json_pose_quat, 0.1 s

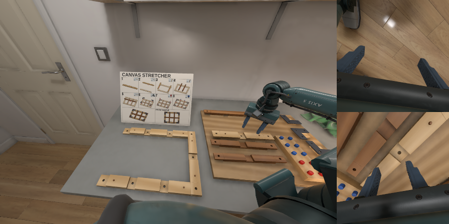R 341 -544 919, 0 0 -100, 86 52 0, 52. L 21 369 402, 1 -1 -100, -1 100 -1, 110. Base. Head -20 39. Camera 110 -29 1342, 73 -27 -63, -34 -94 0
{"right": {"position": [0.341, -0.544, 0.919], "rotation": [0.001, -0.491, -0.871, 0.002], "gripper": 0.052}, "left": {"position": [0.021, 0.369, 0.402], "rotation": [0.003, -0.005, 1.000, -0.004], "gripper": 0.110}, "base": [0.000, 0.000, 0.000], "head": [-0.350, 0.685]}

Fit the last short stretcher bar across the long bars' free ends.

{"right": {"position": [0.339, -0.548, 0.919], "rotation": [0.001, -0.555, -0.832, 0.001]}, "head": [-0.347, 0.686]}
